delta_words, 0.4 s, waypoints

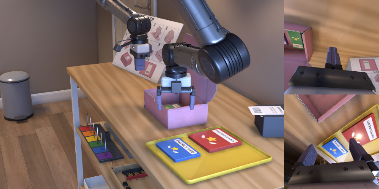R 103 526 1351, 0 100 0, 100 0 -4, 94. L -17 504 1725, 0 100 0, -35 0 94, 0. Base. Camera 645, 0 34 94, 100 1 0

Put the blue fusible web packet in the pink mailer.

R right 1 down 29 near 87 ccw 27 L right 0 tipaway 0 B500500500
